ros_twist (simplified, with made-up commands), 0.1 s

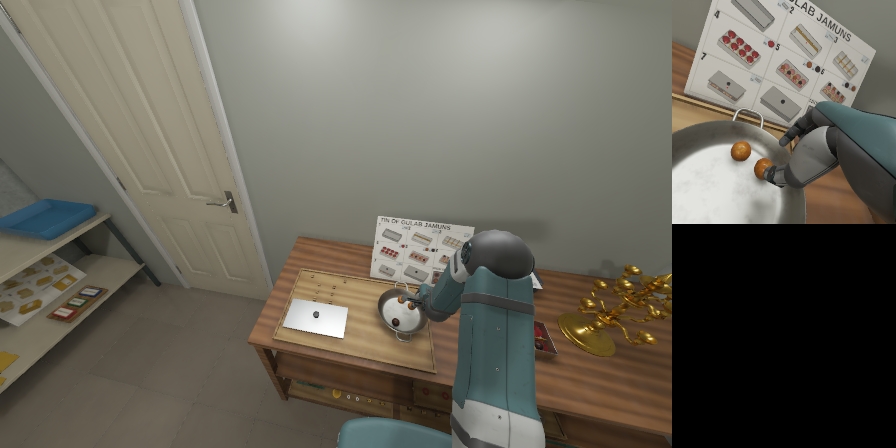R 598 -14 80, 18 19 -96, 93 -34 11, 22, tips 15 21 125, 15 73 126, 6 44 74. Base. Camera 24 192 890, 76 16 -63, 21 -98 0

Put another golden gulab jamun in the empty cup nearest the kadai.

twist: {linear: {x: -0.007, y: 0.009, z: -0.089}, angular: {x: 0.00, y: 0.00, z: 0.00}}
gripper: {position: 0.022}
thumb: {thumb_x: 0.000, thumb_y: 0.000, thumb_z: 0.000}
index: {index_x: 0.000, index_y: 0.000, index_z: 0.000}
middle: {middle_x: 0.000, middle_y: 0.000, middle_z: 0.000}
cmd_vel: {linear: {x: 0.000, y: 0.000}, angular: {z: 0.00}}
